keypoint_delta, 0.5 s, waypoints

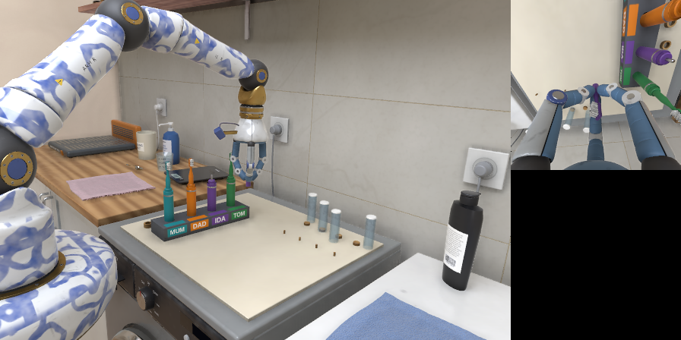R -10 274 955, -2 100 -1, -7 1 100, 5, tips 0 -10 145, 9 5 146, -9 5 146. Base. Camera 441, 1 26 97, 100 -3 0

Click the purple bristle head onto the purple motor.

R409470561532501475470501520t500528480i464479465m536480465 B500500500
